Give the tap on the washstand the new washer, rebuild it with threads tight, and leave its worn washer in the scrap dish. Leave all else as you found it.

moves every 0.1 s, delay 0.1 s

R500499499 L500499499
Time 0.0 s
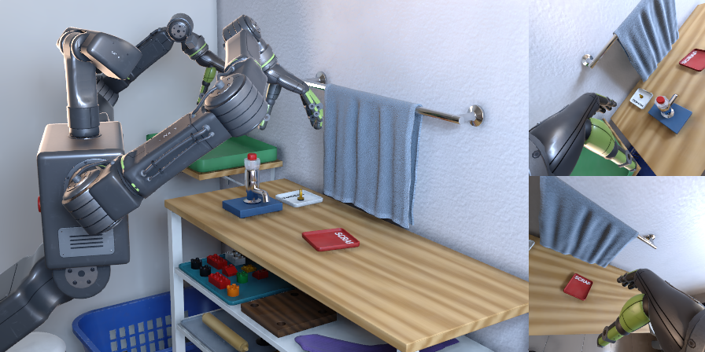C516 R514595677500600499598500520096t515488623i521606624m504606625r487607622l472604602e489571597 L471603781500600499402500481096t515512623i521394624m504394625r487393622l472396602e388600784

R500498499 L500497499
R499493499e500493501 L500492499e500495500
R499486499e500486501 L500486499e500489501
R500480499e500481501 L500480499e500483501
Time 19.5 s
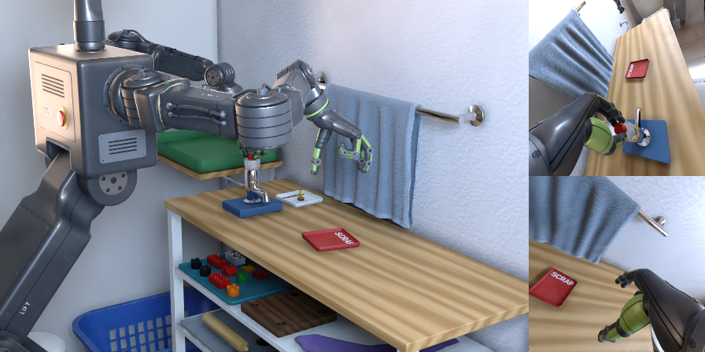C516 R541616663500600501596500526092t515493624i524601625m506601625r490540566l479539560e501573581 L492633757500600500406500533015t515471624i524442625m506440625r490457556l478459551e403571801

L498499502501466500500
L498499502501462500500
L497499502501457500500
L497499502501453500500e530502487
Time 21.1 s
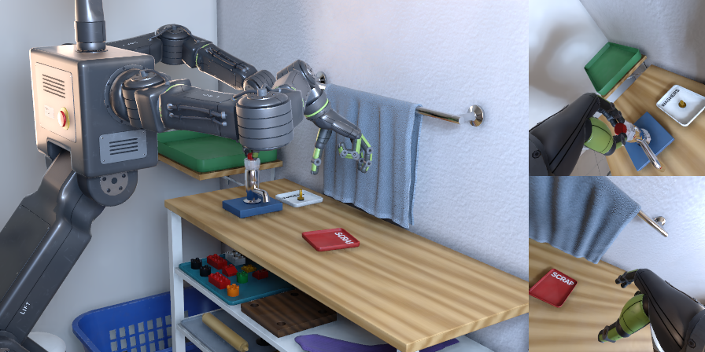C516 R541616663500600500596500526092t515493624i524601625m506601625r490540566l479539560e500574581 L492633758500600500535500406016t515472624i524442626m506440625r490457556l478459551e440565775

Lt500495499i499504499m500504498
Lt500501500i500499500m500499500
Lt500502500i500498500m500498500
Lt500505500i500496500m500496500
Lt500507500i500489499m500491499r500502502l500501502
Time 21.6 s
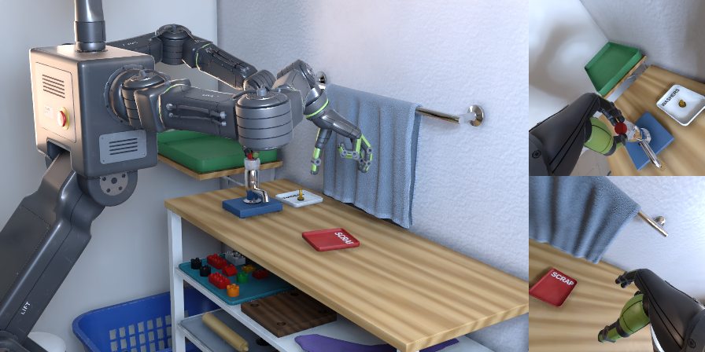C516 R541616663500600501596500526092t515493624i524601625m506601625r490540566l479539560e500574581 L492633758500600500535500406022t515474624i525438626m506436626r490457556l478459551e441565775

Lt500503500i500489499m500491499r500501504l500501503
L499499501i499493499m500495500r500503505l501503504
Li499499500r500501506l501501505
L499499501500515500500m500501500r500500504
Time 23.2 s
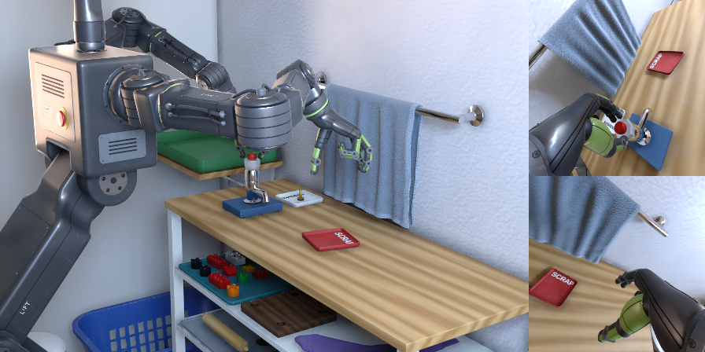C516 R541616663500600501596500526092t515493624i524601625m506601625r490540566l479539560e500574581 L492633758499600500401499516033t515477624i524430625m506429625r490459566l478461560e407555797

L500499501500528500500e496518506
L499500501500527500500e494536510
L498501501500528500500e497542508
L498500501500531500500e503538503
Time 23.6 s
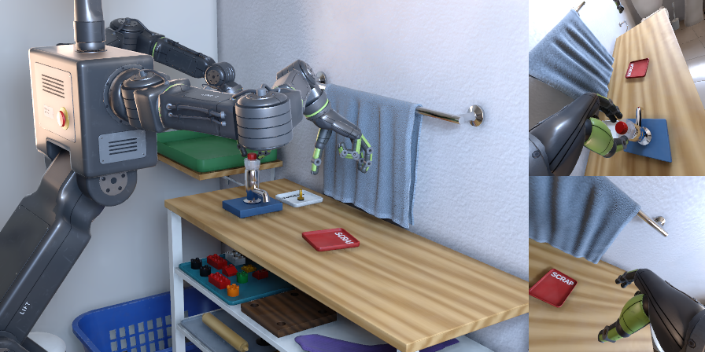C516 R541616663500600501596500526092t515493624i524601625m506601625r490540566l479539560e500574581 L493633758500600500416500555033t515477624i524430625m506429625r490459566l478461560e405567800

L498500500500537500500
L499500499500542500500
L499500499500548500500
L499499499500554501500e543510477
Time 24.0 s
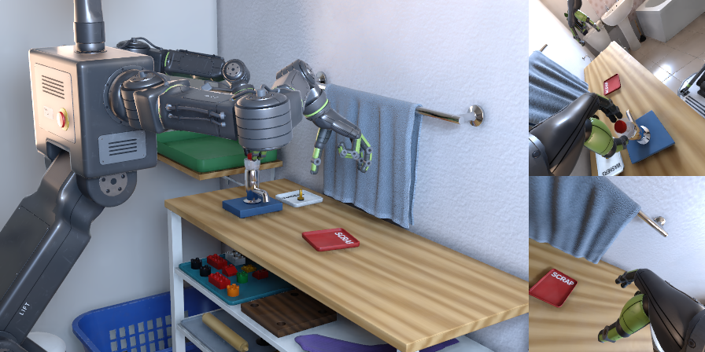C516 R541616663500600500596500526092t515493624i524601625m506601625r490540566l479539560e500574581 L492633758500600500464500593033t515477624i524430625m506429625r490459566l478461560e414579797

L498499500500557501500
L498498500501558500500
L498500499501542500500
L499498500501518500500
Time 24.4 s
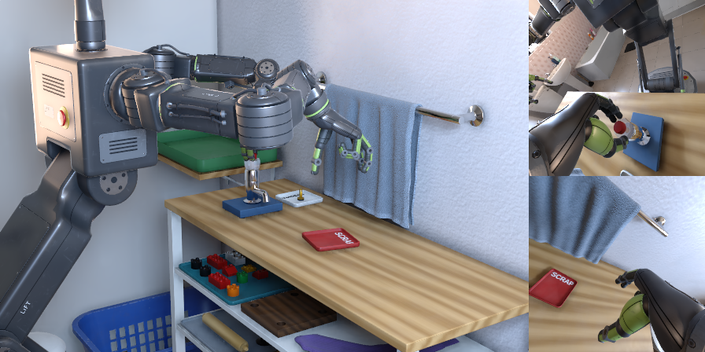C516 R541616663500600500596500526092t515493624i524601625m506601625r490540566l479539560e500573581 L493633757500600499538501592033t515477624i524430625m506429625r490459566l478461560e432580785

L498499502
hold
hold
hold
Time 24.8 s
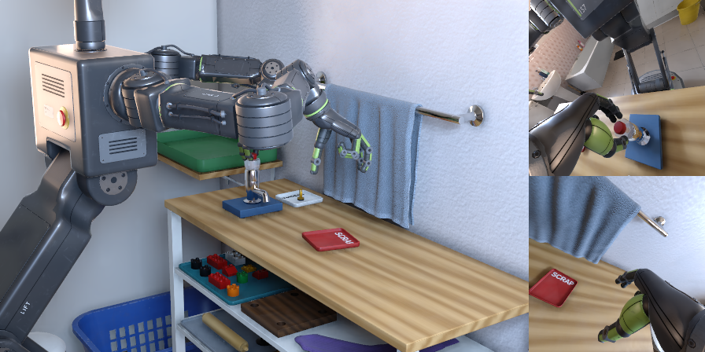C516 R541616663500600500596500526092t515493624i524601625m506601625r490540566l479539560e501573581 L492633758500600500541500591033t515477624i524430625m506429625r490459566l478461560e432580784

L499499499500500500500
L499499499
hold
hold
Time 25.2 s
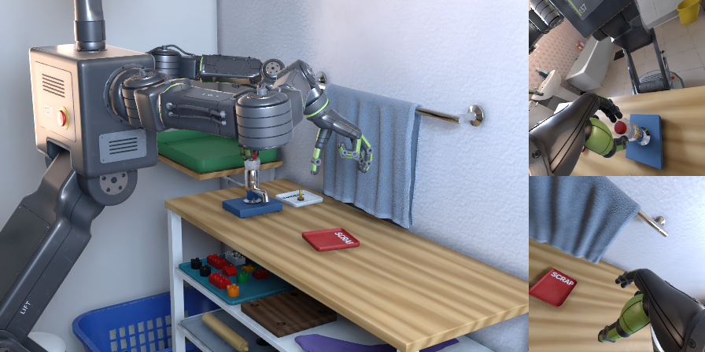C516 R541616663500600501596500526092t515493624i524601625m506601625r490540566l479539560e500573581 L492633758500600500541500591033t515477624i524430625m506429625r490459566l478461560e433580784

Lt500499500i500502500m500502500
Lt500496500i500505500m500505500
Li500505500
Lt499496500i500505500m500505500
Lt499497500i500505500m500505500
Lt500497500i500505500m500505500
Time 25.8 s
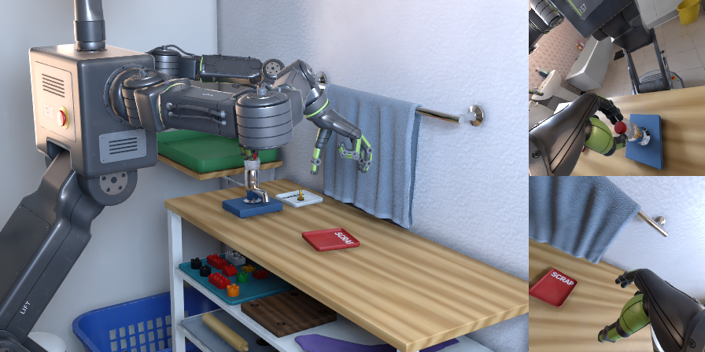C516 R541616663500600501596500526092t515493624i524601625m506601625r490540566l479539560e500573581 L492633758500600500541500591022t515473624i524436625m506435625r490459566l478461560e433580784

Lt500496500i500503500m500505500
Lt500499500m500501500
Lt501494499i499504499m500502499r500500499l501500499
Lt501490497i499506498m499504497r500500497l501500497
L499499501500499500500
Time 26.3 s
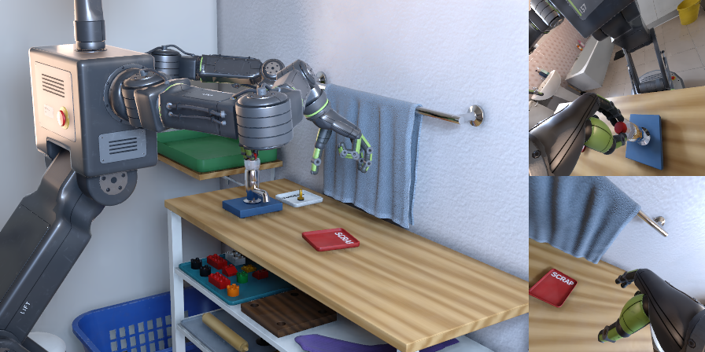C516 R541616663500600501596500526092t515493624i524601625m506601625r490540566l479539560e500573581 L492633758500600500541500591018t515471624i524438626m506438625r490459565l479461559e433580784

L499500500500484500500t501490497i499507498m500506498r500500497l501500497e488496510
L499500500500463499500r500500497l501500497
L499499500500451499500t501490498
L499499501500447499500t501488497i499508498m500506498r500500497l500500498e456496528
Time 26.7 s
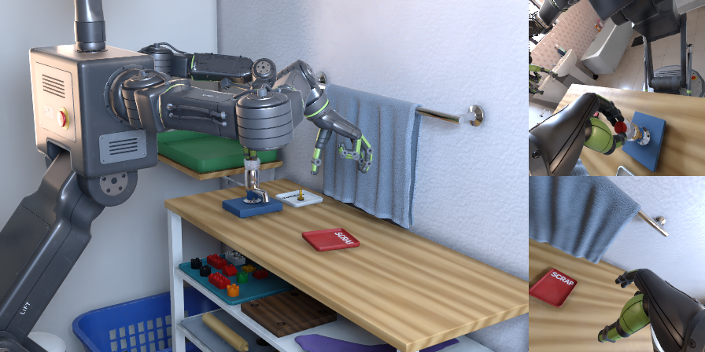C516 R541616663500600501596500526092t515493624i524601625m506601625r490540566l479539560e501574581 L493633758500600501497499600017t515470624i524439626m507439625r490460561l480461555e422580792

L499499500500447499500t501486496l500500498
L499499500500448499500m499507497r500499497l500500498e465482517
L499499500499454499500l500499498e473474511
L499499500499462498500r499499498
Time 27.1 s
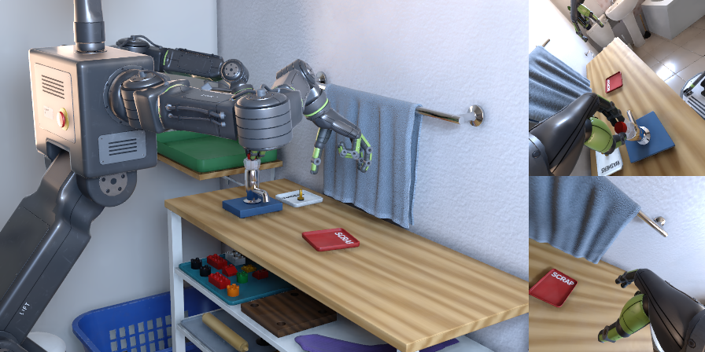C516 R541616663500600501596500526092t515493624i524601625m506601625r490540566l479539560e500573581 L492633757499600500430499571016t515470624i525439626m506439625r491459558l479460552e407572799

L499498500500467499500t502486496i498508497
L499498500500469500500e499475497
L499498499500470500500m500506498r500499499l500499499e501483497
L499498499500470499500i498507498e501496499
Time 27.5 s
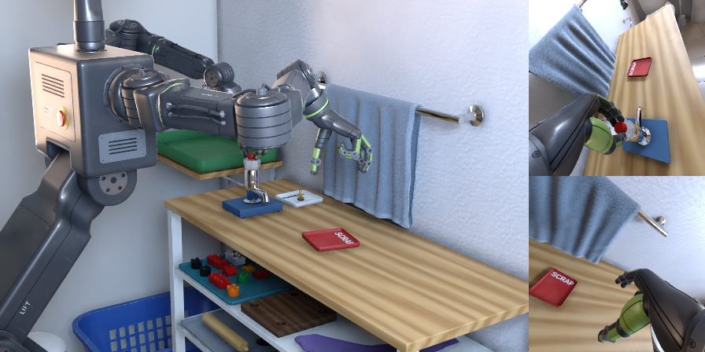C516 R541616663500600500596500526092t515493624i524601625m506601625r490540566l479539560e500574581 L492633757499600501405499532016t514470624i524439625m506439625r490458557l479459552e405563799

L499498499499469499500t502487496r500499499
L499498499499464500500t503486496r500499499l500499500
L500498499500459500500i499508497
L500498499500455499500m500507497e527501488
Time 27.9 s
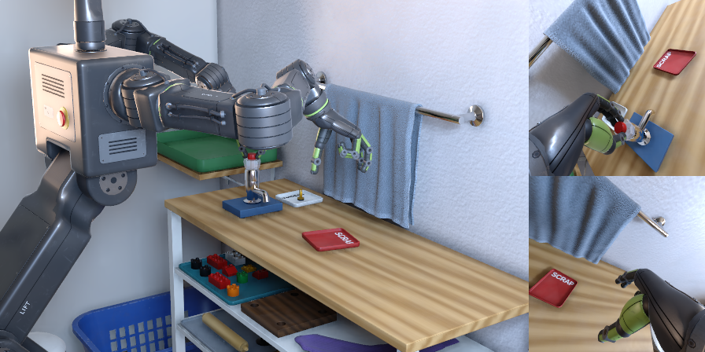C516 R541616663500600500596500526092t515493624i524601625m506601625r490540566l479539560e500574581 L492633758499600500402499480016t514470624i524439626m506439625r490457556l478458551e409564798

L500498499500450499500
L501498498500447500500e542499476
L501498498500446500500
L500497499501446500500
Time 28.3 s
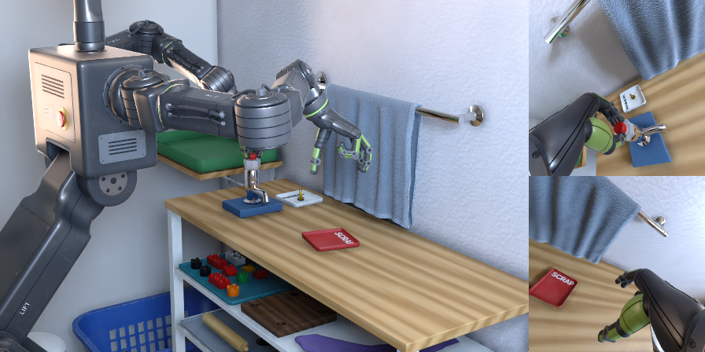C516 R541616663500600500596500526092t515493624i524601625m506601625r490540566l479539560e501574581 L492633758500600499443500418016t514470624i524440625m506439625r490457556l478458551e425564789

L500497499500446500500e537511471
L500498498500446500500e533507470
L500498498500446500500e531498467
L500497498500455500500e523492472
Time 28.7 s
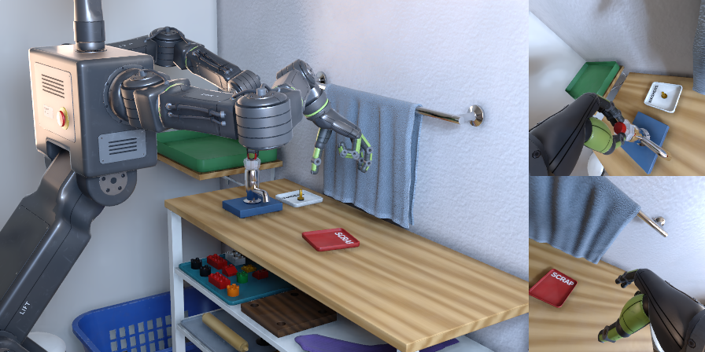C516 R541616663500600500596500526092t515493624i524601625m506601625r490540566l479539560e501574581 L492633758501600500519500402016t513470624i524440625m506438625r490457556l478458551e439566777

L500497498500475500500
hold
hold
hold
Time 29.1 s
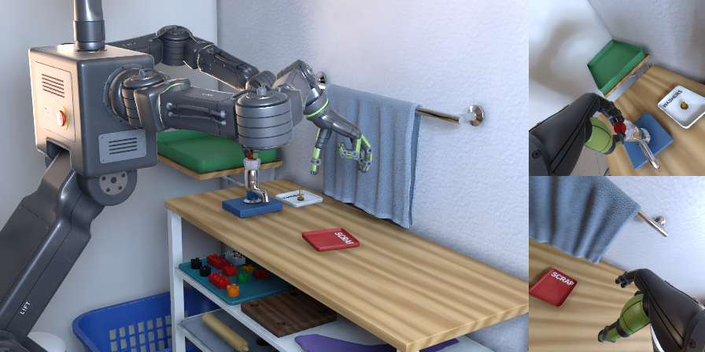C516 R541616663500600500596500526092t515493624i524601625m506601625r490540566l479539560e501573581 L492633758501600501540501408016t514469624i524439625m506438626r490457556l478458551e441565774

Lt503492498i499505499m500506498
Lt500499500i500501500m500501500
Lt500502500i500498500m500498500
Lt500504500i500497500m500496500
Lt501507500i500492499m500493499r500501501l500501501
L499499500499499501500t501505500i499493500m500493499r500501502l500500503
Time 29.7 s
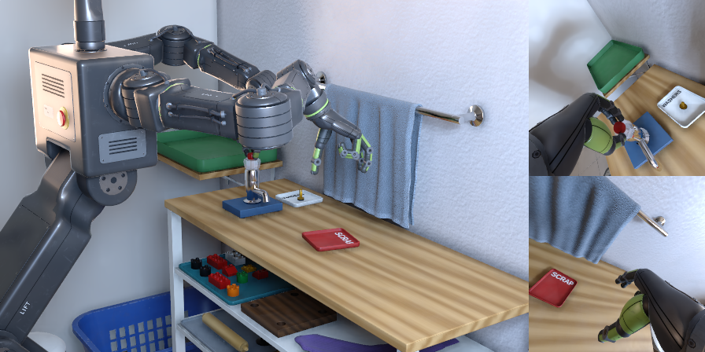C516 R541616663500600501597500526092t515493624i524601625m506601625r490540566l479539560e501573581 L493633757501600501540500408025t514474624i525435625m506432626r490457556l478458551e442565773

Lm500496499r500502506l500501504
Lt501501500m500499500r500501504l501503504
L498499500500509500500m500501500l501502505
L498499500500529500500r500502503e490489510
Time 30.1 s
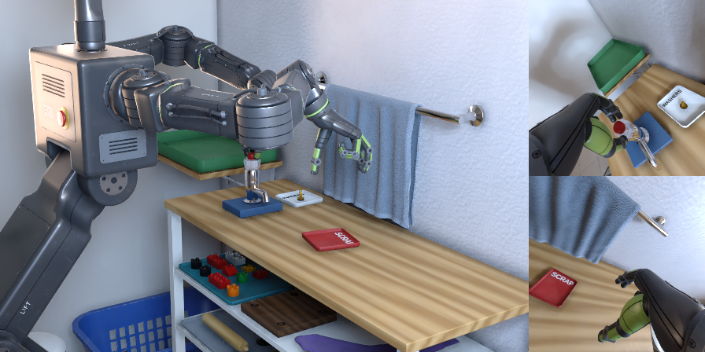C516 R541616663500600501596500526092t515493624i524601625m506601625r490540566l479539560e501573581 L493633757500600500536500407032t515477624i524430626m506429625r490459561l478461556e441565774

L498499500500546500500m500501500r500502503
L498499501500552500500r500501503l500500502
L498499501500552501500e471488525
L499499500500553501500r500499501
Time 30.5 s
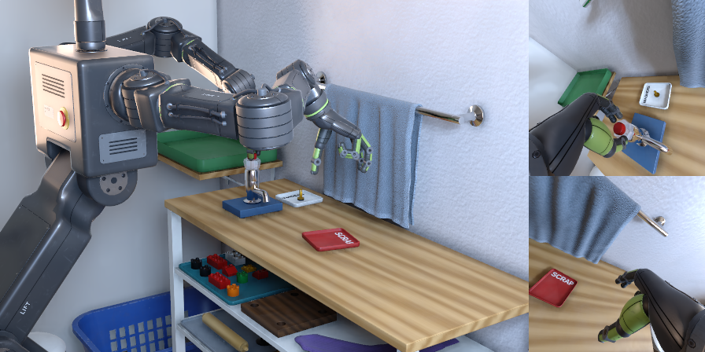C516 R541616663500600501596500526092t515493624i524601625m506601625r490540566l479539560e501574581 L493633758500600500465500407032t515477624i524430626m506430625r490461564l478461559e431559783

L498499499500553500500r500499501e463494527
L498499500499552500500r500499501
L498499501499552500500e462500522
L498500501500550500500r500500501
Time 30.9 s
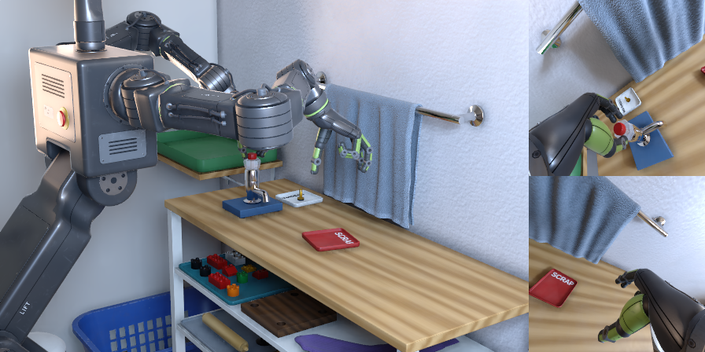C516 R541616663500600501596500526092t515493624i524601625m506601625r490540566l479539560e501574581 L493633757500600500408500460032t515477624i524430626m506430625r490460565l478461560e414558794

L498499501500547500500e476492509
L499499501499538500500
L500498501499530500500
L500499502500527500500
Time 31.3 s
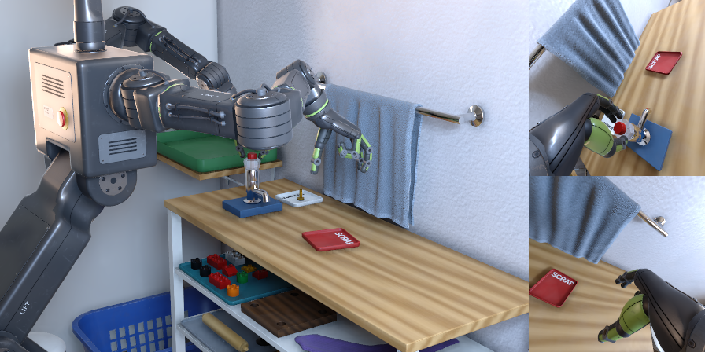C516 R541616663500600501596500526092t515493624i524601625m506601625r490540566l479539560e500574581 L492633757499600500402499518032t515477624i524430626m506430625r490460566l478461560e407555796

L500499502500527500500e496517506
L500500501500528500500e495536510
L499501501500530500500e499545508
L498500500500531500500e502545504
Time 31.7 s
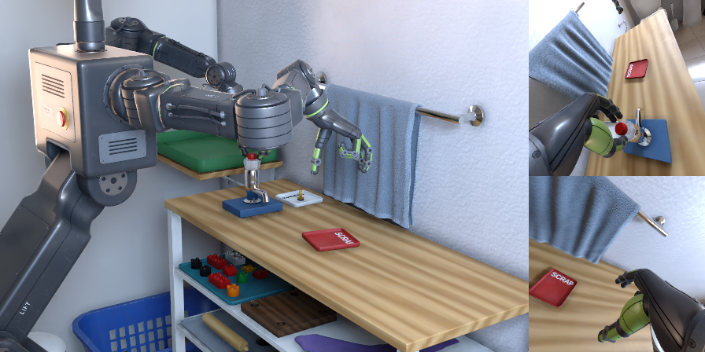C516 R541616663500600501596500526092t515493624i524601625m506601625r490540566l479539560e500574581 L493633757499600500417499556032t515477624i524430626m506430625r490460566l478461560e406567800

L498500500500538500500e511545497
L498500500500547500500
L499500499500552500500
L499499499500553500500
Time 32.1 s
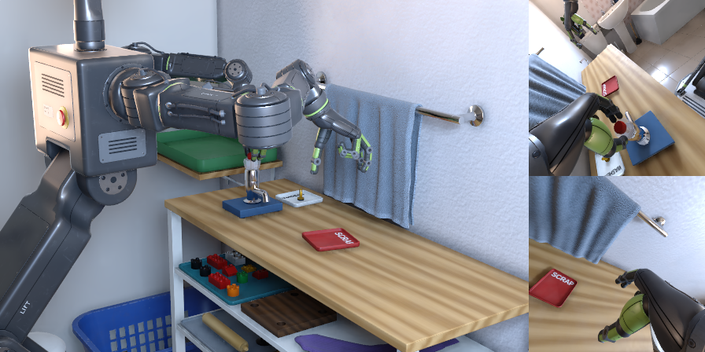C516 R541616663500600500596500526092t515493624i524601625m506601625r490540566l479539560e500573581 L493633758500600500469500595032t515477624i524430626m506430625r490460566l478461560e415582796

L499499499501553500500
L498498499501553500500e545493468
L498498500501538501500
L499497501501516500500
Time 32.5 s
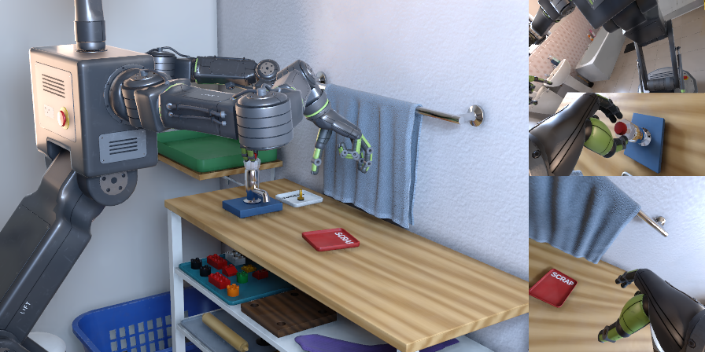C516 R541616663500600500597500526092t515493624i524601625m506601625r490540566l479539560e500574581 L493633757500600499538501592032t515477624i524430626m506430625r490460566l478461560e432581785

hold
hold
hold
hold
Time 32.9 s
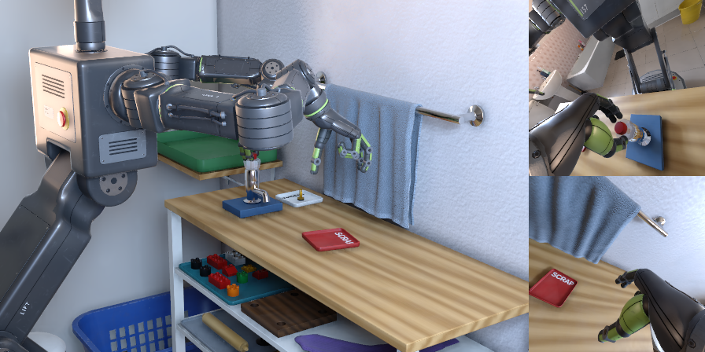C516 R541616663500600500596500526092t515493624i524601625m506601625r490540566l479539560e501574581 L492633757500600500541500591032t515477624i524430626m506430625r490460566l478461560e432581784

Lt500496500i500506500m500505500
hold
Lt500496500i500506500m500505500
Lt500497500i500506500m500505500
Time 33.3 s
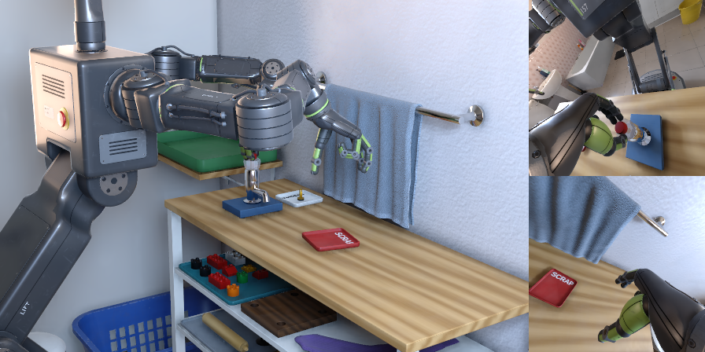C516 R541616663500600501596500526092t515493624i524601625m506601625r490540566l479539560e500574581 L493633757500600500541500591023t515473624i524436626m506434625r490460566l478461560e433581784

Lt500497500i500506500m500505500
Lt500501500i500506500m500505500
Li500501499m500505500
Lm500505500
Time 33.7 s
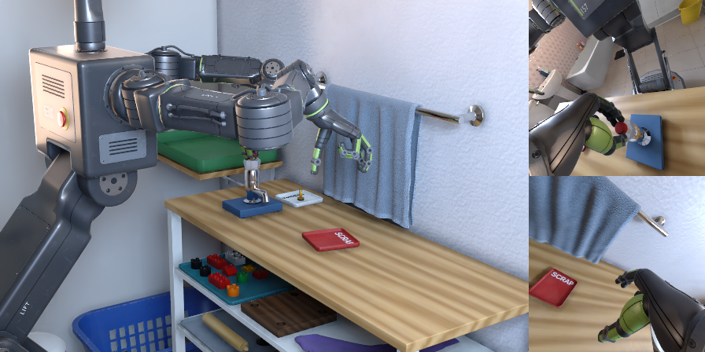C516 R541616663500600501596500526092t515493624i524601625m506601625r490540566l479539560e500574581 L493633757500600500541500591019t515474624i524439626m506440626r490460566l478461560e433581784

Lt500498500i499505499m500501499
Lt501492499i499508499m500503498r500500499l501500499
Lt501488498i499509498m500505497r500500497l501500497
Lt501487497i498510497m500506497
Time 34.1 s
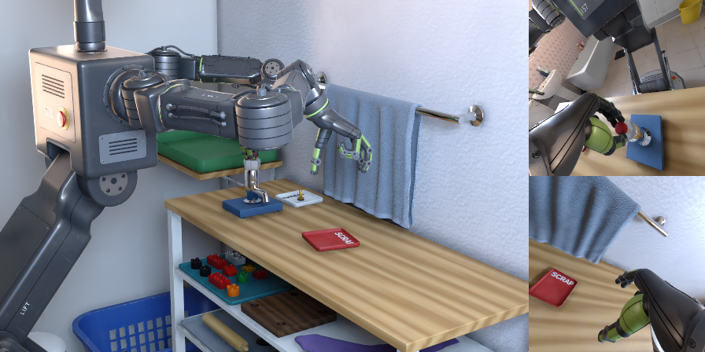C516 R541616663500600501596500526092t515493624i524601625m506601625r490540566l479539560e501574581 L493633757500600500541500591017t515472624i524440626m506441625r490460565l479461559e433581784

L499500501500494500500t501486496m499507497r500500497l501500497
L499500502500474500500i498510496r500500497l501500497e479498517
L498500503500456499500r500500497
L498500504500448499500r500500497l500500498
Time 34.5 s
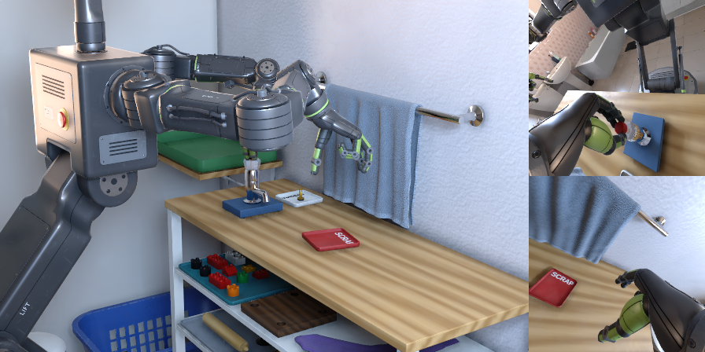C516 R541616663500600501596500526092t515493624i524601625m506601625r490540566l479539560e501574581 L492633757500600500507500600015t514471624i525440626m506441625r491460561l480461555e424580791

L498499504500446499500r500500497l500500498e457494526
L498499503500447499500e459488521
Re500499500 L498499503500450499500t503489497i497511497r499499498l500499498e467479515
L498499503500457499500
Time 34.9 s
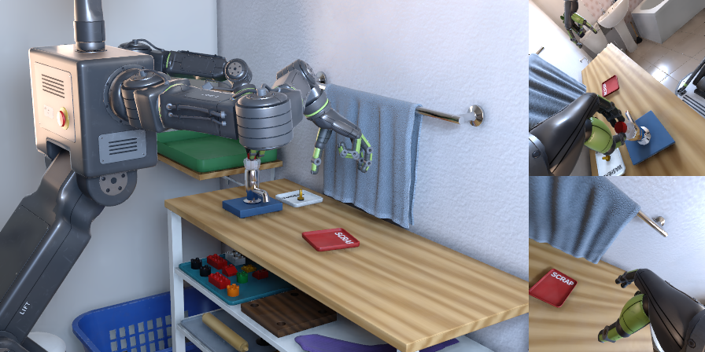C516 R541616663500600501596500526092t515493624i524601625m506601625r490540566l479539560e501573581 L493633758499600501436499576015t514470624i525439626m505440625r491460558l479460553e408575799

L498499502500463499500e486474504
L498499502500466499500i498513496r500499499l500499499
L498499502500467499500
L497499501500468500500e499496500
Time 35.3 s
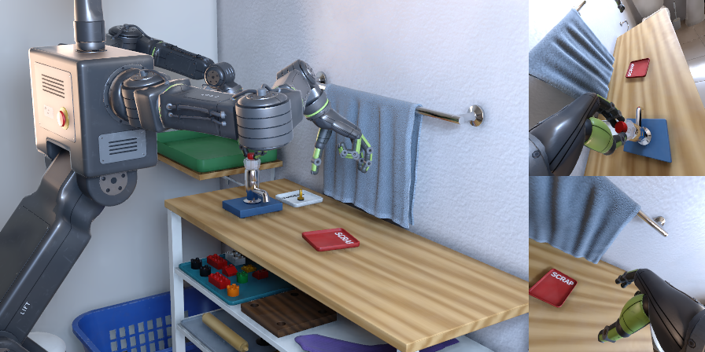C516 R541616663500600501596500526092t515493624i524601625m506601625r490540566l479539560e501574581 L493633758500600500406500534015t515471624i525440626m505441625r490459557l478459551e404566800

L497499501500468500500m500506497r500498499
L498499501500464500500
L498498500501459500500
L498498500501455500500
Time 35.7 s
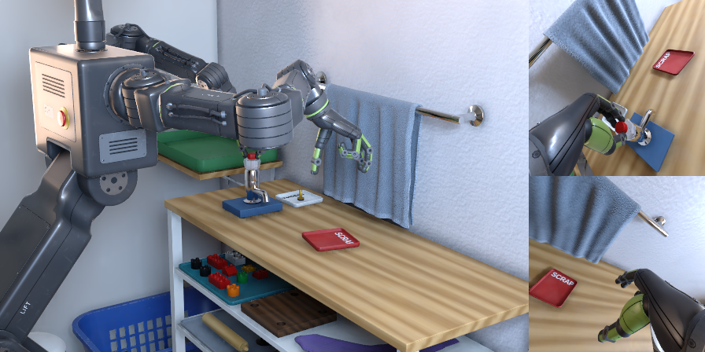C516 R541616663500600500596500526092t515493624i524601625m506601625r490540566l479539560e501574581 L492633758499600500402499481015t515471624i525440626m506441625r490457556l478459551e408567799

L499498500501451499500e535501484
L499498500501448499500
L499498500501447500500e543502474
L499498500500446500500
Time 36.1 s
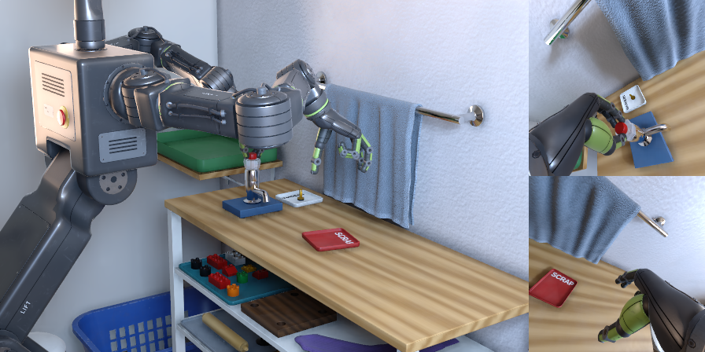C516 R541616663500600500596500526092t515493624i524601625m506601625r490540566l479539560e500573581 L492633758500600500441500419016t514472624i525441626m506441625r490457556l478459551e423568791

L499498499500446500500t503486496i497510496m500505498l500499500e539502469
L499498499501446500500e536491466
L500498500501447500500e531486466
L500497500500454500500e524489471
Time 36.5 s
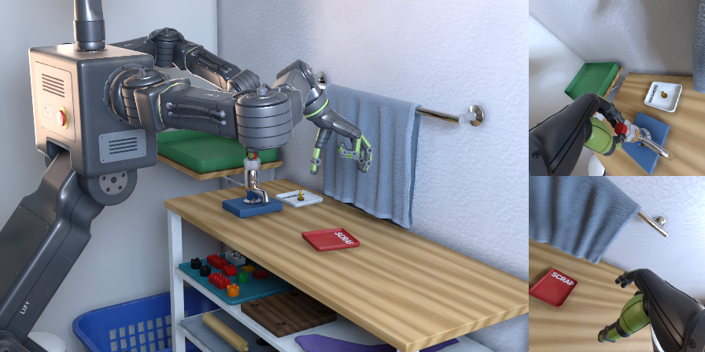C516 R541616663500600500596500526092t515493624i524601625m506601625r490540566l479539560e501574581 L492633758500600500517500402016t513472624i524442626m506441625r490457556l478458551e438567778

L500497500500473500500
hold
hold
Lt506486497
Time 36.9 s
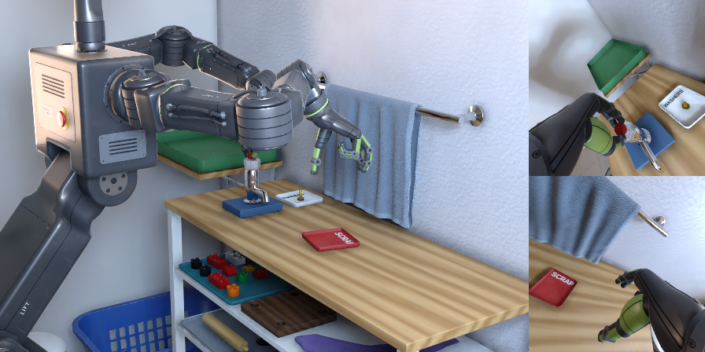C516 R541616663500600500596500526092t515493624i524601625m506601625r490540566l479539560e501574581 L492633758500600500540500408016t513472624i524442626m506441625r490457556l478458551e441566774

Lt504491498i499506498m500503499
Lt501498500i500502500m500501500
Lt500502500i500499500m500498500
Lt500504500i500497500m500496500
L500498500t500506499i500491499m500491499r500500501l500500501
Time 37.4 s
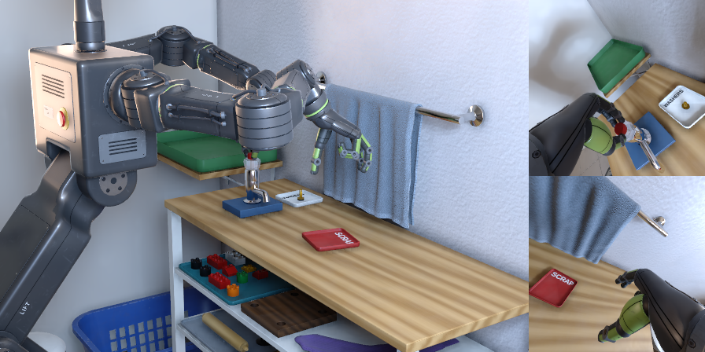C516 R541616663500600501596500526092t515493624i524601625m506601625r490540566l479539560e501574581 L492633758500600500540500408019t512474624i524440626m506439626r490457556l478458551e441565774

Lt501506500i500489499m500489499r500502504l501502503
Lt502501501m500493500r500501503l501503504
Li500497500m500498500r500502506l500501504
L498499500500507500500t501498500l500501502
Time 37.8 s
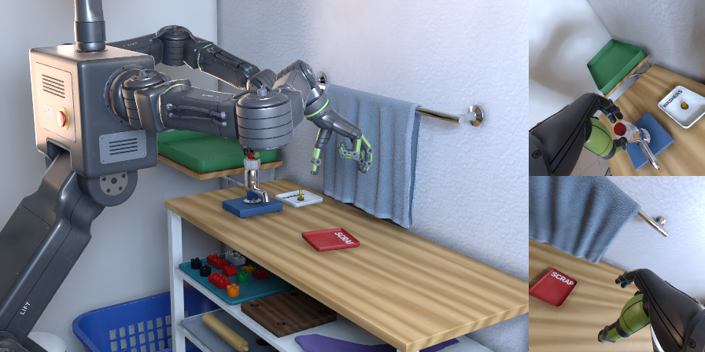C516 R541616663500600500596500526092t515493624i524601625m506601625r490540566l479539560e501574581 L493633758500600500540500408034t514478624i524429625m506429625r490459559l479460554e441565774

L499499500500526500500t501499500r500500504l500500502
L499499500500544500500r500500502e482484517
L498499500500552500500m501500500r500500502l500500502
L498499500500552500500r500500502
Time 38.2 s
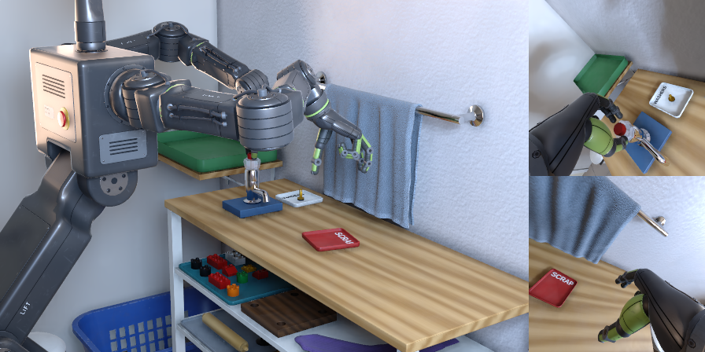C516 R541616663500600501596500526092t515493624i524601625m506601625r490540566l479539560e501574581 L493633758500600500495500400032t515477625i524430625m506429625r490460564l478460557e434560781

L499499500500552500500l500500502e467493527
L499499500500553500500
L498499500500553500500l501500501e460496526
L497500501500551500500
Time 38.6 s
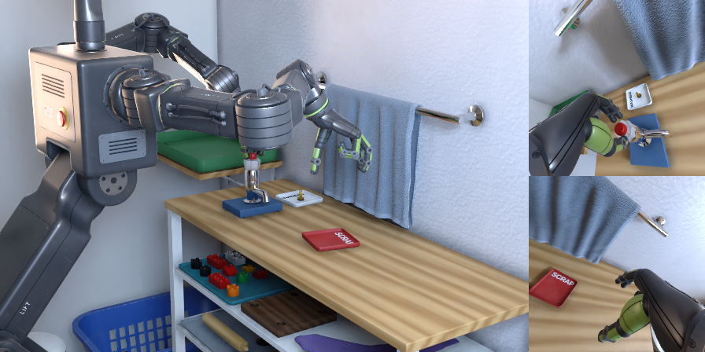C516 R541616663500600501596500526092t515493624i524601625m506601625r490540566l479539560e501574581 L493633758500600500425500434032t515477625i524430625m507429625r490459566l478460559e418558792

L498499501499548500500
L499499501499545501500e476492509
L500499501500538500500
L500498501500531499500
